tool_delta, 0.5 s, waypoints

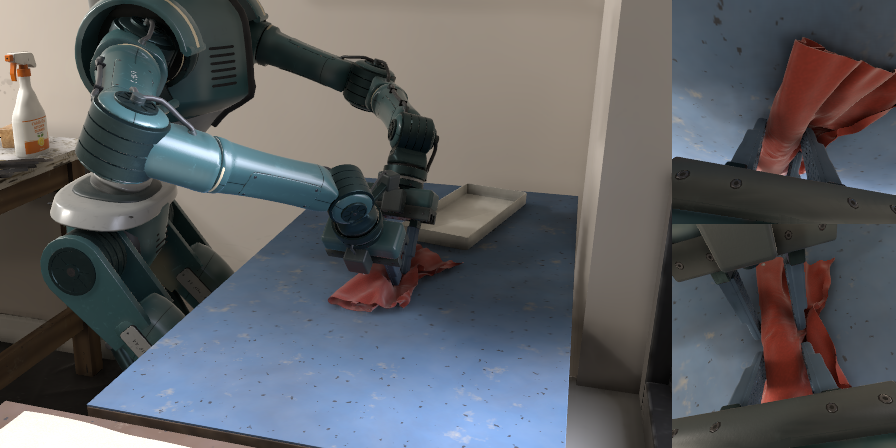R 69 456 1124, 26 77 59, 92 -1 -40, 41. L 87 457 1166, -17 90 -39, 93 1 -38, 42. Base. Camera 475, 0 32 95, 100 -1 0

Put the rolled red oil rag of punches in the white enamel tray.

R500500500499500499490 L501499500500501501490 B500500500
